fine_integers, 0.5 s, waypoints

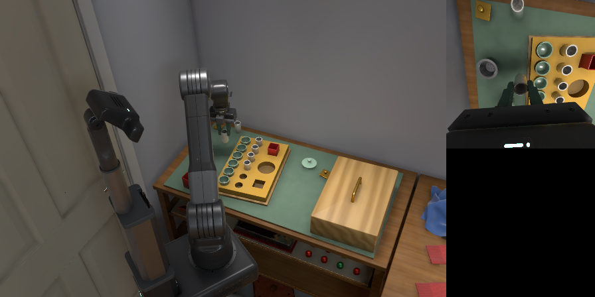R 391 497 152, 0 1 -100, 70 -71 0, 28. Base. Camera -276 -917 1445, 31 68 -66, 87 -49 -9
39093,49681,15218,-29009,-11945,-43,2845,0,0,0

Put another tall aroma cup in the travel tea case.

36513,31033,14775,-29046,-11961,5,2053,5,-15,0
